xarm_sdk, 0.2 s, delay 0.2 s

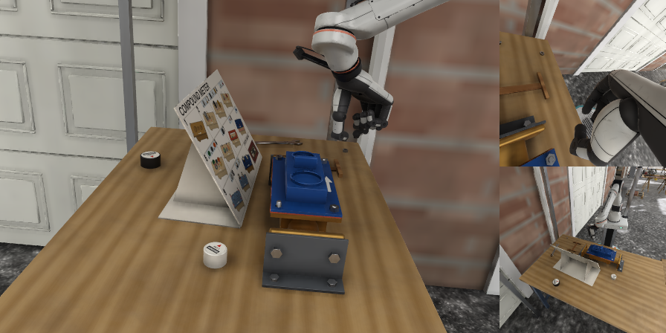R 547 -237 159, 0 1 -100, -86 -51 -1, 12, tips 24 43 154, 24 90 157, 9 62 105, -14 57 93, -31 55 85. Base. Camera 943 734 516, -14 -91 -40, -99 12 6
arm.set_servo_cartesian([546.6, -236.6, 159.4, -179.7, 0.4, -59.6])
arm.set_gripper_position(73)
arm.move_thumb(24.4, 43.1, 154.5)
arm.move_index(24.5, 90.4, 156.9)
arm.move_middle(9.2, 62.0, 105.4)
arm.move_ring(-13.9, 57.5, 93.5)
arm.move_little(-30.5, 55.3, 84.7)
base.move(0.0, 0.0, 0.0)

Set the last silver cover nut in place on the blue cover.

arm.set_servo_cartesian([511.7, -330.9, 157.2, -180.3, 0.3, -64.3])
arm.set_gripper_position(77)
arm.move_thumb(23.8, 42.4, 155.2)
arm.move_index(24.3, 90.4, 156.8)
arm.move_middle(9.2, 62.0, 105.5)
arm.move_little(-30.3, 55.2, 84.7)
base.move(-0.1, -0.1, 0.0)
